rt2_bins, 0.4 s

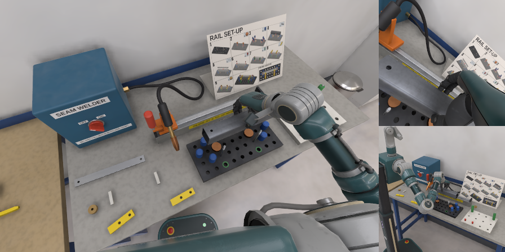R 414 -245 202, 0 0 -100, 97 26 0, 43, tips 13 18 124, 24 76 126, 5 76 126, -10 43 56, -22 42 51. Base. Head -9 59. Camera 120 -16 701, 50 -7 -86, -15 -99 0

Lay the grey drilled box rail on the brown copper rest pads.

0 128 128 82 128 128 128 179 128 128 128 128 128 128 128 128 128 128 128 128 128 128 128 128 128 128 128 128
